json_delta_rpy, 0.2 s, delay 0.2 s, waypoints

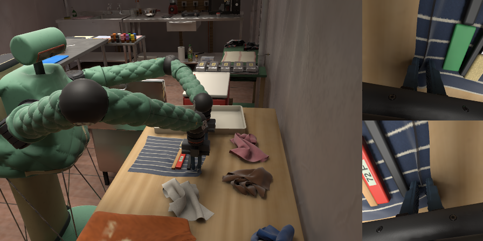R 738 -164 13, 0 0 -100, 99 -10 0, 14. L 761 25 13, 0 0 -100, -99 10 0, 14. Base. Camera 799 -1165 746, -10 88 -46, 99 9 -4

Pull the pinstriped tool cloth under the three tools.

{"right": {"position": {"x": -5.6, "y": 0.6, "z": -2.5}, "rotation": {"roll": 0.2, "pitch": 0.4, "yaw": 0.0}, "grip": 0.07}, "left": {"position": {"x": -5.7, "y": 0.0, "z": -2.5}, "rotation": {"roll": -0.2, "pitch": -0.7, "yaw": 0.0}, "grip": 0.07}, "base": {"forward": 0.2, "left": -0.1, "turn_left": 0.0}}
